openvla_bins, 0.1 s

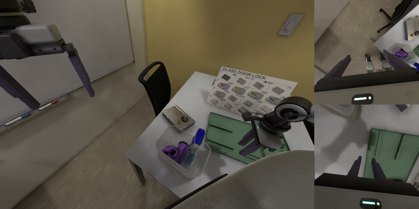R 394 201 485, -1 73 69, 43 -62 66, 40. L -265 -20 300, 0 73 68, 92 -27 29, 128. Base. Head -23 43. Camera 597, 0 -73 -68

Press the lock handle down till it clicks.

done
